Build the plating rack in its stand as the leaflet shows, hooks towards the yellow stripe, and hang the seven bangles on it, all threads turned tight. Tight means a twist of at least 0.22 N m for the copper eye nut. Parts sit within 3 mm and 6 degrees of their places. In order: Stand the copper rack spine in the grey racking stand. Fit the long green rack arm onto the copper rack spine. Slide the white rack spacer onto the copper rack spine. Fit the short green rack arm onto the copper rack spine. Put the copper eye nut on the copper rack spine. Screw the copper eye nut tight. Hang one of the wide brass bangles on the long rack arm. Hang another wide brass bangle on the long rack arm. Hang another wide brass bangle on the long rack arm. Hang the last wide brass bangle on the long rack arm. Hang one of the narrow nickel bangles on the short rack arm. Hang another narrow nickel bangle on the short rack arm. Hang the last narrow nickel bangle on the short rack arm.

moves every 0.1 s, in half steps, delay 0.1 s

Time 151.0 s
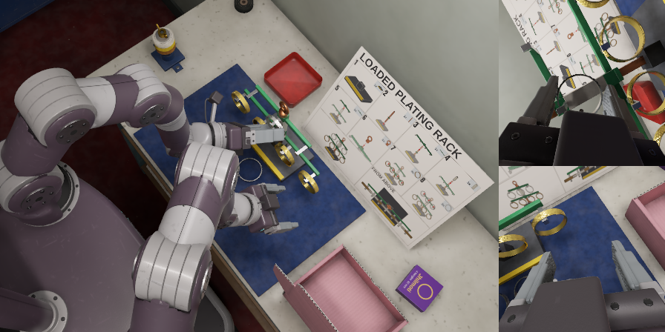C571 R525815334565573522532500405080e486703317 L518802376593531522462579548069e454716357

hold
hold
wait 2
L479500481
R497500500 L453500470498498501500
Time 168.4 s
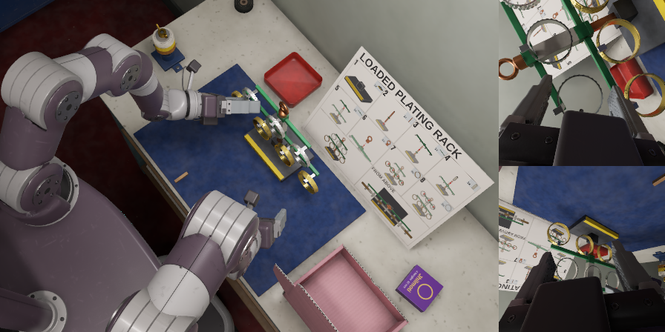C571 R510801327528578556404525513080e492686291 L504803394593533516463580548080e441716371

L496498495
L481498481
L462498468501500502500
L442496461499502508500
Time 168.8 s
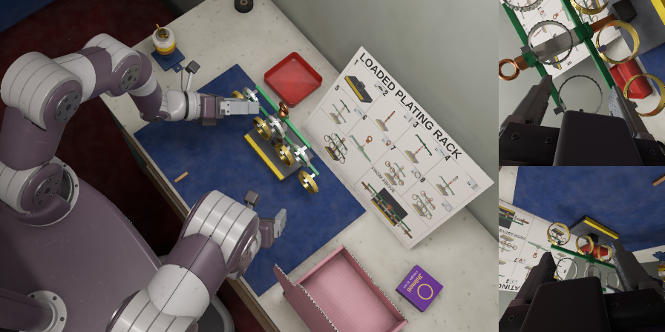C571 R510801327528578556404525513080e492686291 L502803393593533516463580548080e440716371

L427496462496504515500
L426496470495506524500
L430496479491506529500
L433494487491508532500
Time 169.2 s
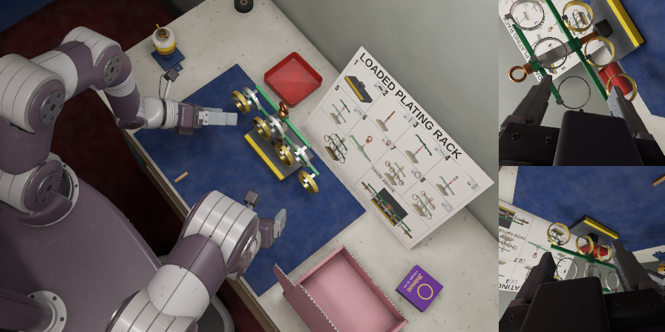C571 R510801327528578557404525513080e492686291 L488802385589543514456576547080e433708371

L434492489491508532500
L434492489493508530500
L436494487493506530500
L447494489493506525500
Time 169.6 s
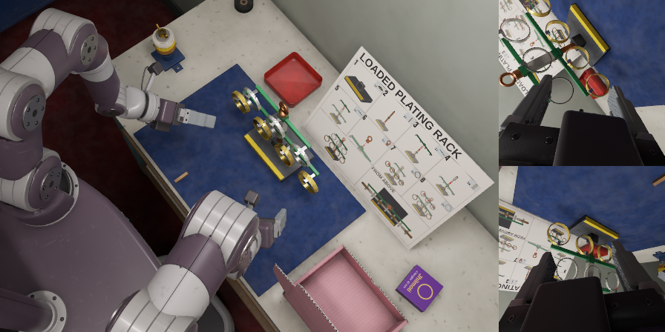C571 R510801327528578556404525513080e492686291 L474801383578563506442568546080e425696372

L461494491494504519500
L478496494
L493498498
hold
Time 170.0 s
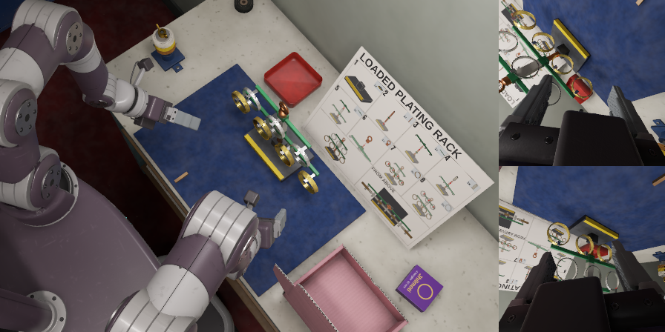C571 R510801327528578556404525513080e492686291 L466800381569573502435561545080e422690371

hold
hold
hold
hold
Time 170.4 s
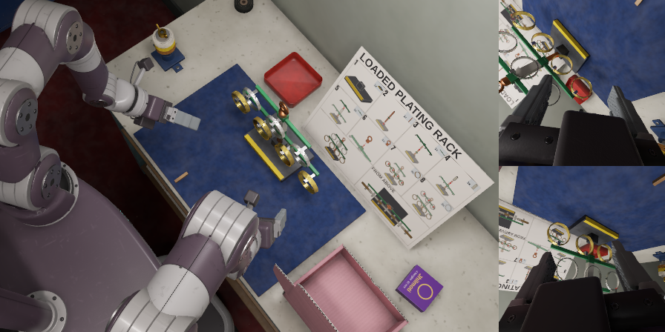C571 R510801327528578556404525513080e492686291 L466800382569573501435561545080e422690371

hold
hold
hold
hold
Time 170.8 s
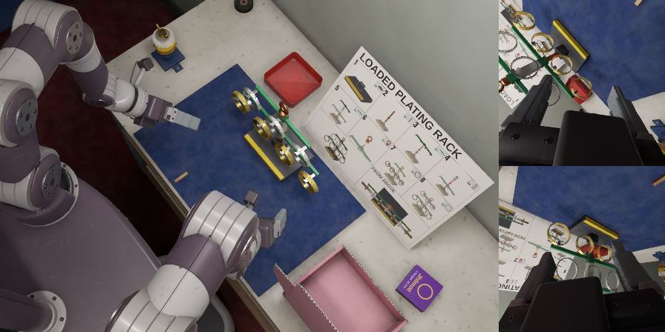C571 R510801327528578556404525513080e492686291 L466800382569573501435561545080e422690371

hold
hold
hold
hold
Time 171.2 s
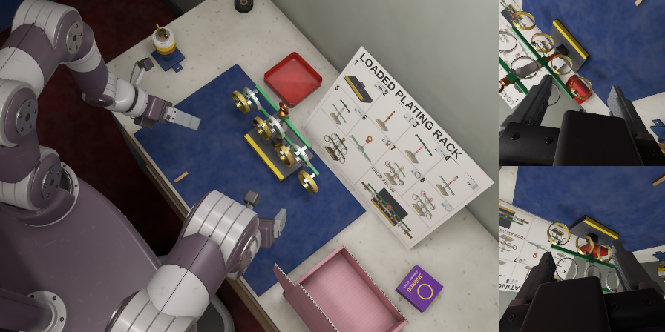C571 R510801327528578556404525513080e492686291 L466800382569573501435561545080e422690371

done
